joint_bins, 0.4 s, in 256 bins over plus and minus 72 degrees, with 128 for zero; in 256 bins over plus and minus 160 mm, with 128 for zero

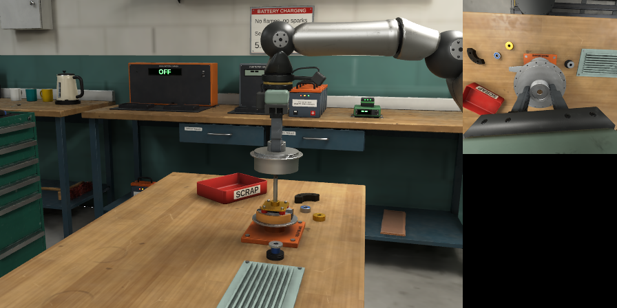R joints 9 28 28 66 -13 89 9, 599 73 211, 0 0 -100, -13 99 0, 39. Torso joints 395. Camera 418 1104 406, 26 -94 -21, -96 -27 0

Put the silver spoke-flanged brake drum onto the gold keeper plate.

129 128 128 137 128 120 129 68 128
